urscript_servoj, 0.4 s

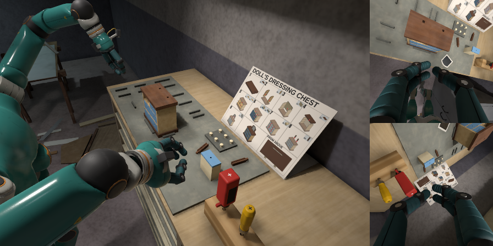R joints 86 130 -48 121 132 -36 -58, 498 -337 302, 71 41 -57, -1 82 58, 3, tips 0 -11 145, 12 9 146, -12 9 146. L joints 148 87 -86 111 -68 82 -17, 497 194 314, 37 -21 -91, 20 -93 30, 2, tips 0 10 145, 12 -9 146, -12 -9 146. Torso joints 378. Base. Camera 339 -680 689, 36 72 -60, 89 -45 0
servoj([1.4954, 2.2685, -0.8290, 2.1200, 2.3073, -0.6250, -1.0199]) # right
rq_move(249) # right
set_thumb([0.000, -0.011, 0.145]) # right
set_index([0.012, 0.009, 0.146]) # right
set_middle([-0.012, 0.009, 0.146]) # right
servoj([2.5848, 1.5114, -1.4998, 1.9292, -1.1876, 1.4302, -0.2967]) # left
rq_move(250) # left
set_thumb([0.000, 0.010, 0.145]) # left
set_index([0.012, -0.009, 0.146]) # left
set_middle([-0.012, -0.009, 0.146]) # left
set_torso([0.378])
set_base([0.000, 0.000, 0.0000])

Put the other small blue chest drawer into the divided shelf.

servoj([1.4640, 2.1726, -0.7287, 2.0506, 2.2427, -0.7265, -1.0255]) # right
rq_move(229) # right
set_thumb([0.000, -0.015, 0.145]) # right
set_index([0.012, 0.013, 0.146]) # right
set_middle([-0.012, 0.013, 0.146]) # right
servoj([2.5836, 1.5106, -1.5003, 1.9274, -1.1878, 1.4293, -0.2981]) # left
set_base([0.000, 0.001, 0.0000])
